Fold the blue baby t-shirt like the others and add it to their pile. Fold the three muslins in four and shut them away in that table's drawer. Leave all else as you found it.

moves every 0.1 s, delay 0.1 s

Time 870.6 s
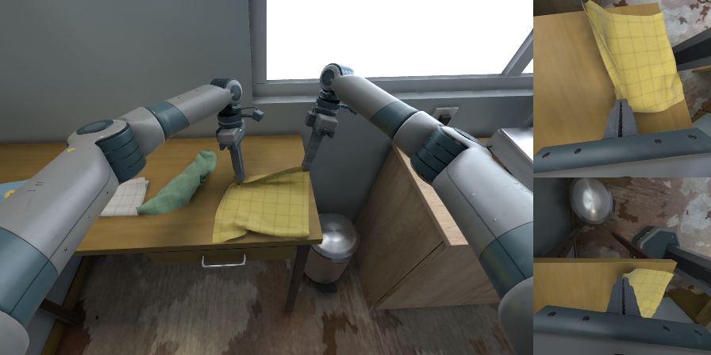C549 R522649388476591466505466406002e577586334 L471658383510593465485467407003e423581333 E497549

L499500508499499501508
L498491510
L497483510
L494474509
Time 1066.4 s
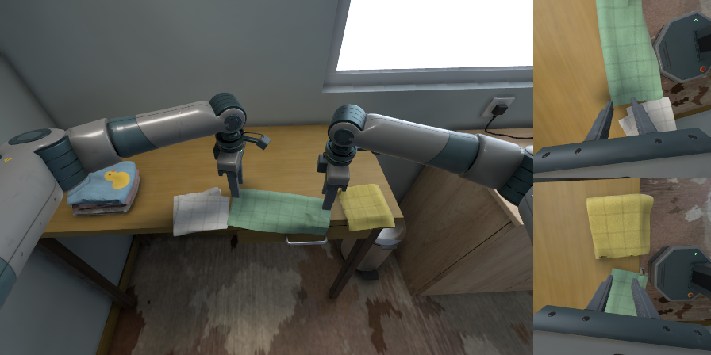C549 R535654360501600501486501401043e609585319 L470654370500600500488500401041e396581327 E497549

R500512499 L499513499500499500500
R500511499500501500500 L499511499
R500509499 L499509499
R500508499 L499508499
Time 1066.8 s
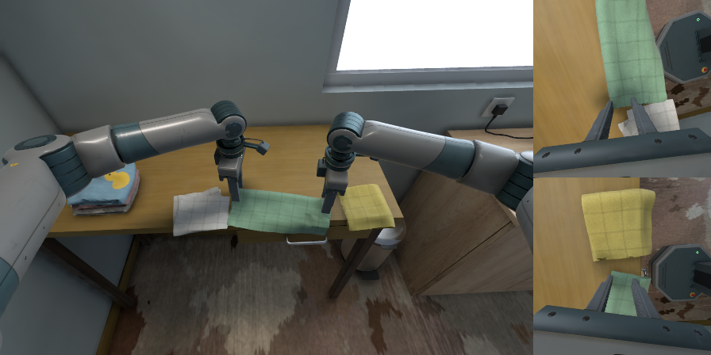C549 R535659360501600501485501401043e609587319 L470659370500600500489500401041e397584326 E497549

R500507499 L499508499
R500507499 L499507499
R499504499501500500497 L500505499
R499503499501500500491 L500502499501500500495
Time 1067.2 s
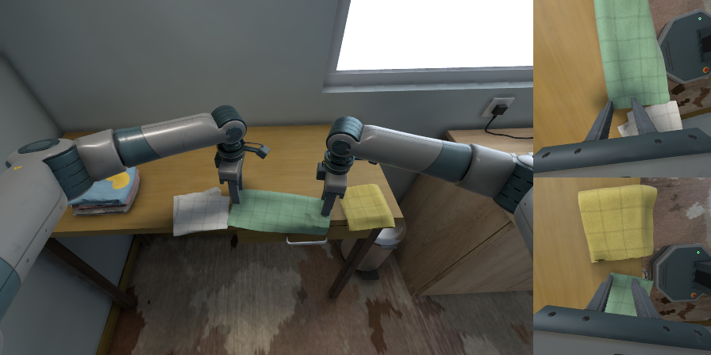C549 R535662360501600500484501401044e609588318 L469662370500600500489500401041e397586326 E497549

R499503500e499499501 L500502498
R500503501500500500497 L499502498500500500496
L499502497
R500503501501500500495 L499502497500500500495
